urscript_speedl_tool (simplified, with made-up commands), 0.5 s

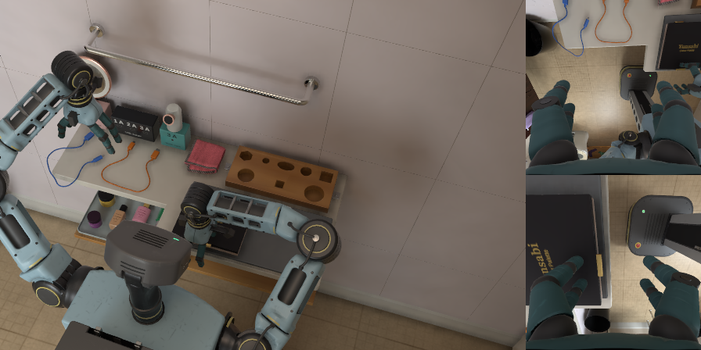R -83 1467 814, 0 100 1, -28 1 -96, 79, tips 19 -48 131, 19 47 130, -19 48 130, -19 -48 131. L -354 1205 963, 0 100 0, 95 0 -32, 112, tips 19 66 131, 19 -66 131, -19 -66 131, -19 66 131. Base. Camera 1525, 5 81 58, 100 -6 0

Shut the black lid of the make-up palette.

right: speedl(in_tool([0.001, 0.054, -0.136, -0.01, 0.00, 0.00]), a=5)
right: rq_move(38)
right: set_thumb([0.000, 0.003, 0.001])
right: set_index([0.000, 0.000, 0.000])
right: set_middle([0.000, 0.000, 0.000])
right: set_ring([0.000, 0.002, 0.000])
left: speedl(in_tool([-0.001, 0.000, 0.000, 0.00, 0.00, 0.00]), a=5)
left: rq_move(0)
left: set_thumb([0.000, 0.000, 0.000])
left: set_index([0.000, 0.000, 0.000])
left: set_middle([0.000, 0.000, 0.000])
left: set_ring([0.000, 0.000, 0.000])
set_base([0.000, 0.000, 0.000])
